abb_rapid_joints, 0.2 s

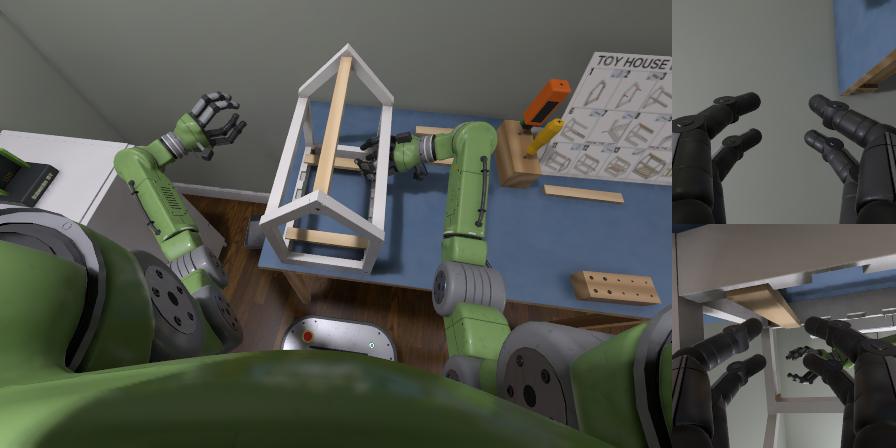R joints 3 -6 62 50 95 -113 -122, 560 -8 86, 14 84 -52, -98 21 7, 35, tips 18 -25 147, 18 25 146, -18 25 146, -18 -25 146. L joints 42 6 32 63 118 -99 -48, 615 340 151, 76 -65 0, 0 0 -100, 40, tips 18 28 146, 18 -28 146, -18 -28 147, -18 28 147. Torso joints 579. Base. Camera 94 9 644, 43 6 -90, 13 -99 0
T_ROB_R: MoveAbsJ [2.9,-6.3,61.5,50.3,95.3,-113.0,-121.5], vmax, fine, tool0;
T_ROB_R: g_MoveTo 34.6;
T_ROB_R: Set_thumb [18.2,-25.3,146.7];
T_ROB_R: Set_index [18.4,25.3,146.4];
T_ROB_R: Set_middle [-18.4,25.3,146.3];
T_ROB_R: Set_ring [-18.4,-25.0,146.2];
T_ROB_L: MoveAbsJ [41.7,6.2,32.3,62.8,118.5,-98.6,-48.4], vmax, fine, tool0;
T_ROB_L: g_MoveTo 40.1;
T_ROB_L: Set_thumb [18.1,28.2,146.4];
T_ROB_L: Set_index [18.4,-27.9,146.3];
T_ROB_L: Set_middle [-18.4,-28.4,146.8];
T_ROB_L: Set_ring [-18.4,27.7,146.7];
Set_torso [578.7];
Set_base [0.0,0.0,0.0];

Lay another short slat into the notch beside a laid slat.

T_ROB_R: MoveAbsJ [3.2,-6.0,61.5,49.9,95.7,-113.7,-121.4], vmax, fine, tool0;
T_ROB_R: g_MoveTo 34.7;
T_ROB_R: Set_thumb [18.1,-25.8,145.9];
T_ROB_R: Set_index [18.4,25.4,146.5];
T_ROB_R: Set_middle [-18.4,25.1,146.2];
T_ROB_R: Set_ring [-18.4,-25.3,145.6];
T_ROB_L: g_MoveTo 40.2;
T_ROB_L: Set_thumb [18.1,29.0,146.4];
T_ROB_L: Set_index [18.4,-28.0,146.2];
T_ROB_L: Set_middle [-18.4,-28.9,146.4];
T_ROB_L: Set_ring [-18.4,27.6,146.8];
Set_base [0.1,0.0,0.0];
